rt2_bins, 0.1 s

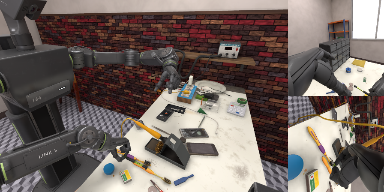R 522 -10 68, 52 -4 -85, 7 100 0, 0, tips 14 29 90, 16 45 92, 5 38 53, -8 36 47, -18 35 43. L 599 155 312, -17 -68 -71, -79 52 -32, 60, tips 13 11 103, 13 -88 104, 5 -36 62, -9 -34 56, -18 -33 50. Camera 762 -319 558, -40 78 -48, 89 46 0

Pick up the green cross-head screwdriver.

0 128 128 128 128 128 128 255 128 128 128 128 127 126 128 128 128 128 128 128 128 128 128 128 128 128 128 128 128 65 128 128 128 128 128 128 128 128 128 128 128 128 128 128 128
